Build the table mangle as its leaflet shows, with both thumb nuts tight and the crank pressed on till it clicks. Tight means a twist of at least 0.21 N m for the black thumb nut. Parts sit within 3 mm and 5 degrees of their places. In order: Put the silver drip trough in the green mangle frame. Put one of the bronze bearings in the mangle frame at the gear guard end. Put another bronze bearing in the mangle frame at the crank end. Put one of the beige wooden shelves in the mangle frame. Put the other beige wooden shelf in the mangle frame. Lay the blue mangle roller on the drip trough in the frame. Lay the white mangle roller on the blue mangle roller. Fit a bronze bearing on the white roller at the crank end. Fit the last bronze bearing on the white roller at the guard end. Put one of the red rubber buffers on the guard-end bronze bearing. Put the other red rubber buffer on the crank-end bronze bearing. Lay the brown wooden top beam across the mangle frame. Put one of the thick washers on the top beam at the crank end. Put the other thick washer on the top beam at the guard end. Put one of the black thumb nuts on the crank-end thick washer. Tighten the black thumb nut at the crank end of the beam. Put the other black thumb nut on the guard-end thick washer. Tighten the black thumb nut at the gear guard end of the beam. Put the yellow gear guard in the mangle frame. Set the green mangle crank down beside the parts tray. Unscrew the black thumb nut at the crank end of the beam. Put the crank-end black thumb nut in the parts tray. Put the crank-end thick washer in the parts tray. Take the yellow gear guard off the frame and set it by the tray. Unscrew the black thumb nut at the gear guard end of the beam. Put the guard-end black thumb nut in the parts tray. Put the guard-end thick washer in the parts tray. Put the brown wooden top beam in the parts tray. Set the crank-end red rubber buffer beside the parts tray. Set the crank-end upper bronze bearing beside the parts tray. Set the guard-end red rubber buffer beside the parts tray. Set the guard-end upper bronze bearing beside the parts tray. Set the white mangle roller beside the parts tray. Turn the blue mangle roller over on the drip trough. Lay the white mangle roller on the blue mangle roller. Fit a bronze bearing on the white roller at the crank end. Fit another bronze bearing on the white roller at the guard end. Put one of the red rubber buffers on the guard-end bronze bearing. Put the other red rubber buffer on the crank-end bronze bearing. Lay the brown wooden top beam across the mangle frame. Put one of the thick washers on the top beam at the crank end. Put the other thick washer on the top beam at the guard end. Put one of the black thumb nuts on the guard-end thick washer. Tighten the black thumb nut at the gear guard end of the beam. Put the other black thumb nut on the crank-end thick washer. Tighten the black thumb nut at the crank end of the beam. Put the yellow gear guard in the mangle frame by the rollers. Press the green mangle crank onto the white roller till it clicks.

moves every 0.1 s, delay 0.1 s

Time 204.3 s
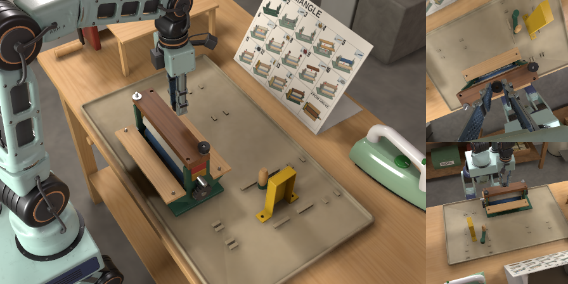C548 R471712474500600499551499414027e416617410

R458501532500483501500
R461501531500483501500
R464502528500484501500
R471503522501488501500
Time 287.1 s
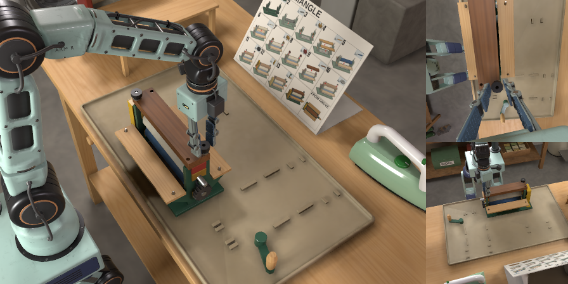C548 R491721447499600500587500549035e421617407

R500500500500552500500
R500500500500553500500
R500500500500553500500
R500500500501553500500
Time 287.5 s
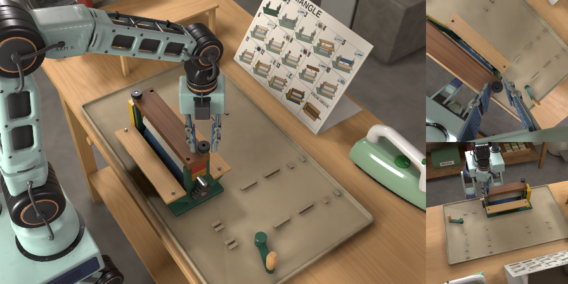C548 R491721447500600500596500472035e420617407

R500500500501552500500
R500500500500552501500
R500500500500553501500
R500500500500553500500
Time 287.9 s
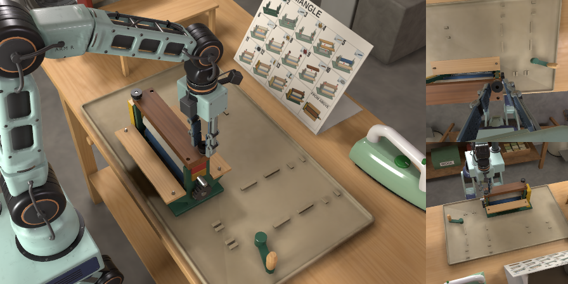C548 R492721447499600500556500417035e421617407

R500500500500553500500
R500500500501552500500
R500500500501553500500
R500500500500552500500
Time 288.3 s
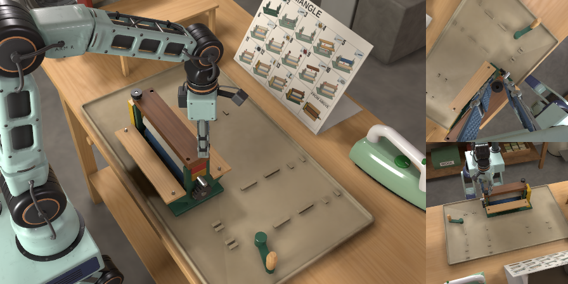C548 R491721447500600500471500404035e420617407

R500500501500552500500
R500500500500553501500
R500500500501553501500
R500500500500552500500
